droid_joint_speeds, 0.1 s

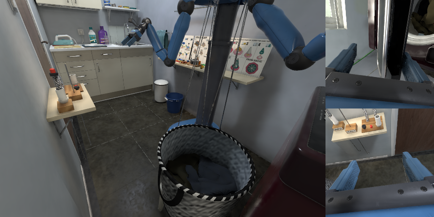R joints 69 9 141 41 -106 156, 354 -533 1053, 77 -22 -60, -28 -96 0, 94. L joints 55 44 115 -10 -112 94, 384 720 1181, 28 68 -68, -26 -63 -73, 94. Torso joints 619. Base. Camera 1065 352 1135, -70 -52 -49, -61 79 2

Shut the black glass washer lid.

[-0.01, 0.00, -0.01, -0.01, 0.00, 0.00, 0.00, -0.15, -0.45, 0.20, -0.09, 0.05, 0.05, 0.00, 0.000, 0.000, 0.000, 0.00]
